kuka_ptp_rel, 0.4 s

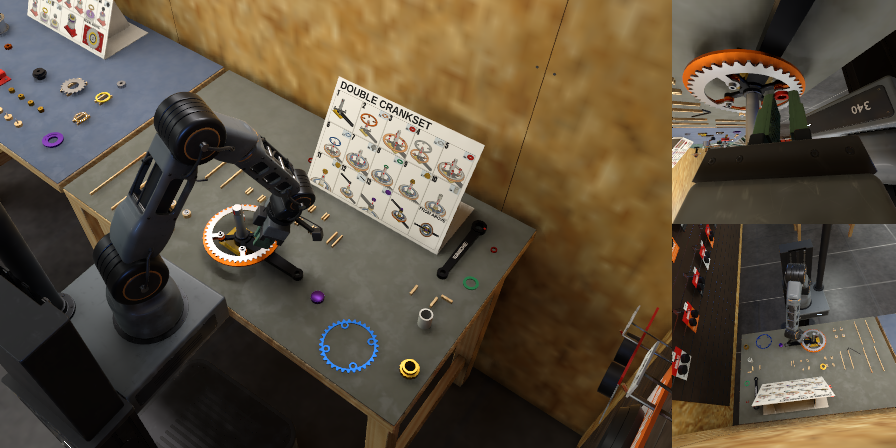R joints 20 28 123 18 54 20, 356 -61 105, -28 37 -89, -81 -59 1, 15. Torso joints 584. Base. Camera -281 -723 1273, 51 36 -78, 58 -82 0

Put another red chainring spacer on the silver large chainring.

PTP_REL {A1 -8.46, A2 5.13, A3 -7.14, A4 1.29, A5 1.69, A6 2.12}
GRIP(0.5)
